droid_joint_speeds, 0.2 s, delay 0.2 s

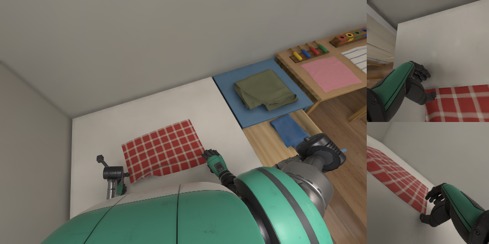R joints 45 62 -122 115 -61 -70 130, 307 -190 833, 54 11 -83, 82 16 55, 42, tips 15 19 124, 21 76 125, 4 75 125, -13 75 121, -28 77 109. L joints -8 14 -12 112 -2 -103 134, 351 237 833, 32 -30 -90, 41 -81 42, 42, tips 15 -18 124, 21 -75 125, 4 -75 125, -12 -76 122, -27 -78 109. Torso joints 382. Base. Camera 45 -63 1714, 51 -8 -86, -30 -95 -9

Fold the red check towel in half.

[0.11, 0.19, 0.02, 0.26, 0.16, 0.17, -0.18, 0.57, 0.000, 0.000, 0.000, 0.000, 0.000, 0.000, 0.000, 0.000, 0.000, 0.000, 0.000, 0.000, 0.000, 0.000, 0.000, 0.13, 0.16, -0.04, 0.02, 0.09, -0.12, -0.34, 0.56, 0.000, 0.000, 0.000, 0.000, 0.000, 0.000, 0.000, 0.000, 0.000, 0.000, 0.000, 0.000, 0.000, 0.000, 0.000, 0.000, 0.000, 0.000, 0.00]
